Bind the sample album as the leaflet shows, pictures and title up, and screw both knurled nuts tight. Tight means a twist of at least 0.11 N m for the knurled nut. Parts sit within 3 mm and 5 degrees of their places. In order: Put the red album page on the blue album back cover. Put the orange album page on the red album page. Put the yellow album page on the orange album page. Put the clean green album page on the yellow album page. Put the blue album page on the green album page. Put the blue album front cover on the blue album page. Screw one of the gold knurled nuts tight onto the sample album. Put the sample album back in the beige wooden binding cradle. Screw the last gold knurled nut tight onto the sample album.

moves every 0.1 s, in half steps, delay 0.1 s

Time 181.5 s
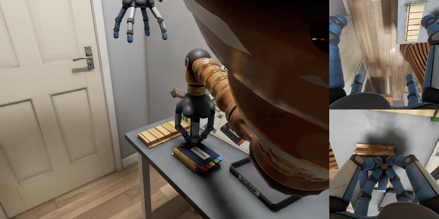C527 R525608408501600500599499514018t500481679i519498679m499518679r481500679e544543305 L472526482500600500597500477195t500610679i610500679m500390679r390500679e377469440

R500498498500400502500t500494500i505501500m501507500
R499498498500400502500t500498500i502501500m500504500r498500500e526470512
R500496498500400500500m500501500
R501498496500400500500m500499500
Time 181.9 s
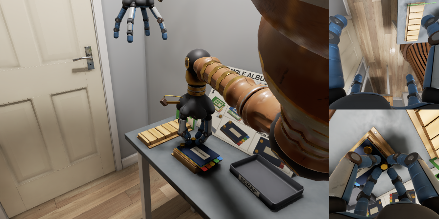C527 R525608408501600500561499580029t500476679i523499679m500524679r478500678e550538306 L472526482500600500597500477195t500610679i610500679m500390679r390500679e377469440

R501498496500400502500t500501500i500501500e522468513
R500498498500400502500
R500498498500400500500
R499498498500400500500e519468515
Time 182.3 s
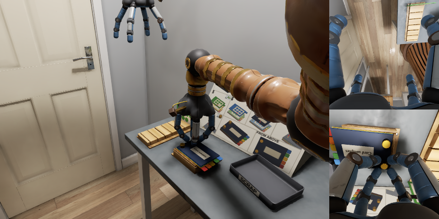C527 R525608408501600500487500599027t500477679i523501679m500524679r477500679e555532307 L472526482500600500597500477195t500610679i610500679m500390679r390500679e377469440

R499498496500400502500
R501498496498402501500
R500498498500404500500
R499498498500404500500e511468515
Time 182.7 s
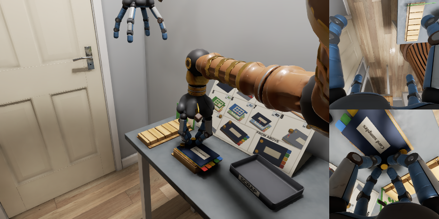C527 R525608408500600500428501570027t500477679i523500679m500523679r477500679e559527309 L472526482500600500597500477195t500610679i610500679m500390679r390500679e377469440

R499498498500404500500
R500498498500404500500
R499498496500404502500e507472514
R501498496500404502500
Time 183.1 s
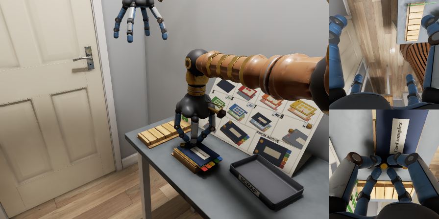C527 R525608408500600500400500493027t500477679i523500679m496524679r478500678e562519312 L472526482500600500597500477195t500610679i610500679m500390679r390500679e377469440

R501498496500404500500
R501498494500404500500m505498499e505474515
R501498496500404500500m504499500e508460520
R501498496500404500500
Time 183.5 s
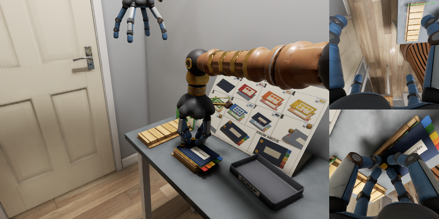C527 R525608408500600500431500427026t500477679i523500678m500523678r478500678e565512314 L472526482500600500597500477195t500610679i610500679m500390679r390500679e377469440

R499496498500404500500m501500500e502464519
R499498498500404500500e503434531
R500498498500406500500e501430533
R500496498500410502500t500501500i499499500m499499500r499501500e494434536
